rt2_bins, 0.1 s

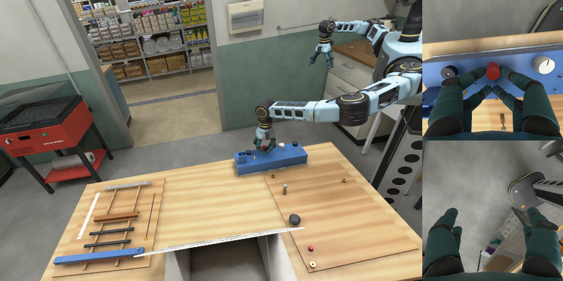R 362 -340 239, 0 0 -100, -87 50 0, 112, tips 19 -66 131, 19 66 131, -19 66 131, -19 -66 131. L 542 396 89, 0 1 -100, -91 -42 0, 23, tips 19 20 131, 19 -19 131, -19 -8 130, -19 7 130. Base. Camera 361 1186 770, 41 -69 -60, -90 -41 -14

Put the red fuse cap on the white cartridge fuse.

0 128 128 128 128 128 128 0 128 128 128 128 128 128 128 128 128 128 128 128 126 125 128 127 129 173 180 128 128 128 128 127 128 128 124 128 128 132 128 128 128 128
